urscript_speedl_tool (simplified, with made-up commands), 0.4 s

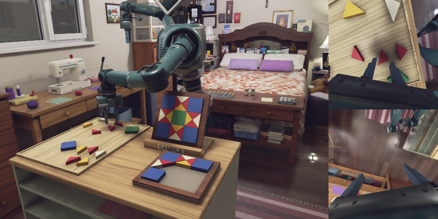R -237 81 1736, 0 100 0, 4 0 -100, 110. L -258 409 1120, 0 100 0, 89 0 45, 37. Base. Camera 461, -1 31 95, 100 3 0

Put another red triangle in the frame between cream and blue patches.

right: speedl(in_tool([0.000, 0.000, 0.000, 0.00, 0.00, 0.00]), a=5)
right: rq_move(0)
left: speedl(in_tool([0.000, -0.001, 0.015, 0.00, 0.00, 0.00]), a=5)
left: rq_move(169)
set_base([0.000, 0.000, 0.000])
